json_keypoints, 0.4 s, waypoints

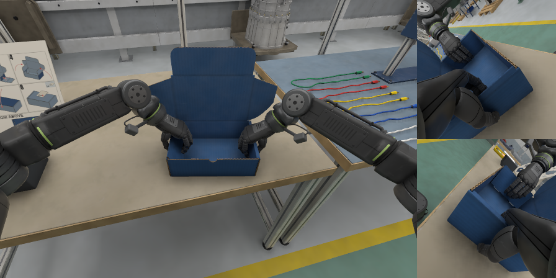R 530 -128 16, 0 0 -100, -1 100 0, 5, tips 13 30 103, 18 47 105, 4 48 105, -10 49 101, -23 48 92. L 529 95 37, 0 6 -100, 1 100 6, 27, tips 13 -18 104, 17 -58 105, 3 -58 105, -10 -60 102, -23 -55 91. Base. Head 0 45. Camera 135 0 474, 71 0 -71, 0 -100 0
{"right": {"points": [529.9, -128.3, 136.0, 530.2, -140.6, 16.1, 530.0, -116.1, 16.0], "thumb": [13.3, 30.3, 102.9], "index": [17.9, 47.2, 105.4], "middle": [3.6, 47.8, 104.9], "ring": [-10.2, 49.1, 101.3], "little": [-22.8, 47.6, 91.7]}, "left": {"points": [529.1, 87.1, 157.2, 529.2, 118.2, 38.9, 528.9, 71.0, 36.0], "thumb": [13.3, -17.8, 104.0], "index": [17.4, -57.5, 104.9], "middle": [3.4, -57.8, 104.9], "ring": [-10.2, -59.8, 102.2], "little": [-23.3, -55.0, 91.4]}, "base": [0.0, 0.0, 0.000], "head": [0.002, 0.781]}

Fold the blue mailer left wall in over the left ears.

{"right": {"points": [530.2, -128.1, 134.4, 530.3, -138.6, 14.5, 530.1, -118.6, 14.4], "thumb": [14.9, 44.7, 97.5], "index": [17.2, 38.8, 102.3], "middle": [3.7, 43.9, 103.2], "ring": [-10.2, 48.5, 101.2], "little": [-22.5, 46.6, 91.4]}, "left": {"points": [529.8, 84.2, 147.7, 530.0, 113.3, 30.5, 529.7, 85.9, 27.0], "thumb": [13.3, -21.5, 103.2], "index": [17.4, -51.2, 103.7], "middle": [3.4, -53.6, 104.4], "ring": [-10.2, -58.4, 102.2], "little": [-23.3, -52.1, 91.4]}}
